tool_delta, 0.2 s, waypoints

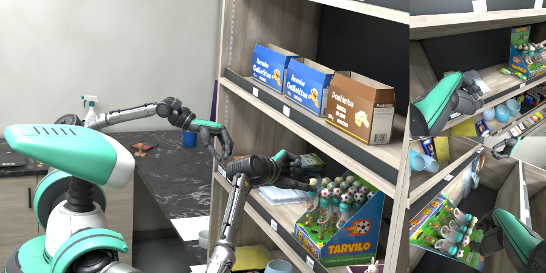R 275 558 1436, 94 32 13, -14 0 99, 17, tips 15 24 125, 15 70 125, 6 43 74, -10 40 66, -21 39 60. L 85 621 1789, 37 81 -46, -93 30 -22, 5, tips 15 -37 125, 21 -57 125, 4 -57 125, -13 -57 122, -28 -60 109. Base. Camera 745, 2 30 95, 100 -5 0

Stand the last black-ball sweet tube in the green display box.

R509578462488510495501t500499500i500501500m500500500r500500499l500500500 L499500500499499500501t500500500i500500500m500500500r500500500l500500500 B500500500
